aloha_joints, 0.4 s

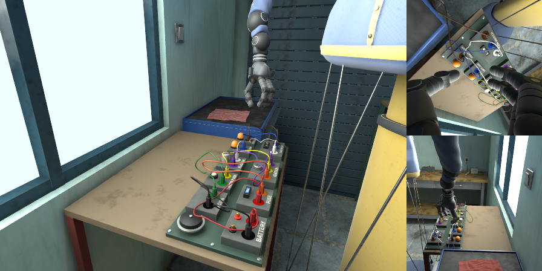R joints -4 105 -53 144 -24 -19 7, 263 -419 203, 8 27 -96, -33 92 23, 60, tips 0 -42 167, 15 41 169, -15 41 169. Torso joints 930. Base. Camera 600 581 453, -10 -93 -36, -99 10 1
[-0.074, 1.837, -0.926, 2.511, -0.427, -0.328, 0.130, 0.39, 0.000, -0.042, 0.167, 0.015, 0.041, 0.169, -0.015, 0.041, 0.169, 0.930, 0.000, 0.000, 0.000]

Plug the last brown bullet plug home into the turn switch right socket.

[-0.038, 1.910, -0.930, 2.485, -0.379, -0.176, 0.127, 0.39, 0.000, -0.042, 0.167, 0.015, 0.040, 0.170, -0.015, 0.041, 0.169, 0.929, 0.000, 0.000, 0.000]
